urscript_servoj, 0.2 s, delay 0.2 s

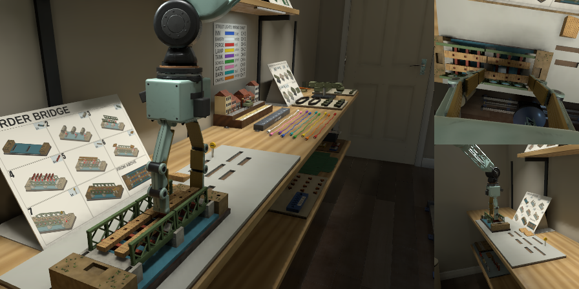R joints -26 51 77 3 50 25, 864 427 114, 0 4 -100, -1 -100 -4, 128. Torso joints 163. Camera 490 1019 430, 42 -86 -29, -90 -44 0
servoj([-0.4605, 0.8971, 1.3509, 0.0469, 0.8743, 0.4415])
rq_move(69)
set_torso([0.163])

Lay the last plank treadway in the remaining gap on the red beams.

servoj([-0.4606, 0.9027, 1.3529, 0.0467, 0.8670, 0.4413])
rq_move(73)
